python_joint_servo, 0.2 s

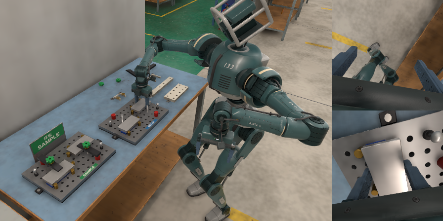R joints 73 60 -85 111 -101 84 19, 415 -267 51, -1 0 -100, -53 85 0, 60. L joints 116 77 -107 118 99 -94 86, 374 349 195, 0 0 -100, 72 -70 0, 110. Torso joints 390. Base. Camera 895 896 941, -39 -70 -60, -89 45 5
right.servo_j([1.269, 1.046, -1.483, 1.941, -1.770, 1.468, 0.338])
right.gripper.move(0.060)
left.servo_j([2.020, 1.343, -1.875, 2.051, 1.724, -1.646, 1.497])
left.gripper.move(0.110)
torso.move(0.390)
base.move(0.000, 0.000, 0.000)

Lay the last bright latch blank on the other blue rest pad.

right.servo_j([1.300, 1.043, -1.520, 1.937, -1.759, 1.455, 0.340])
right.gripper.move(0.050)
left.servo_j([2.025, 1.342, -1.871, 2.050, 1.729, -1.653, 1.497])
torso.move(0.387)
